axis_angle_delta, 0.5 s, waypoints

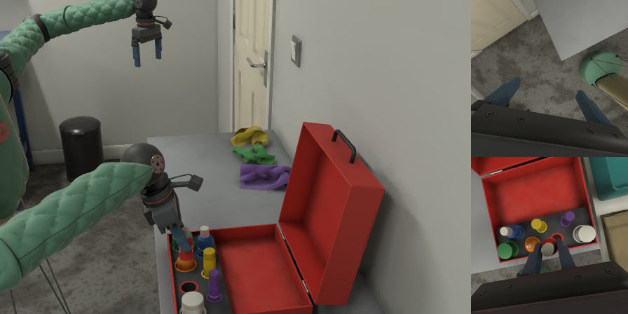R 586 -417 150, 37 0 -93, 1 -100 0, 29. L 538 541 284, 0 0 -100, -64 -77 0, 110. Base. Camera 531 -1376 831, 15 88 -45, 99 -17 1

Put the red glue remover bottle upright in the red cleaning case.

right position: 0.4 -1.7 -5.4; rotation: -0.85 0.23 -0.48 0.1; gripper: 2.6
left position: 0.0 0.0 0.0; rotation: -0.17 0.98 -0.10 0.1
base: 0.0 0.0 0.0
